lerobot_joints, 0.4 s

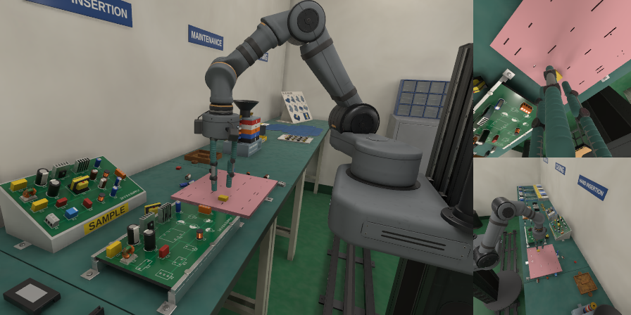R joints 60 -85 29 104 -14 55 11, 466 20 63, 0 0 -100, -1 -100 0, 41. Torso joints 661. Base. Camera 152 669 353, 36 -89 -28, -92 -39 5
{"j1.pos": 60.1, "j2.pos": -85.4, "j3.pos": 28.7, "j4.pos": 104.0, "j5.pos": -14.4, "j6.pos": 55.4, "j7.pos": 11.2, "grip.pos": 32, "t1.pos": 661.0, "forward.pos": 0.0, "left.pos": 0.0, "turn_left.pos": 0.0}

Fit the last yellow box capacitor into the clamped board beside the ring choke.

{"j1.pos": 60.8, "j2.pos": -88.0, "j3.pos": 30.6, "j4.pos": 106.3, "j5.pos": -12.7, "j6.pos": 50.5, "j7.pos": 14.3, "grip.pos": 32, "t1.pos": 661.0, "forward.pos": 0.0, "left.pos": 0.0, "turn_left.pos": 0.0}
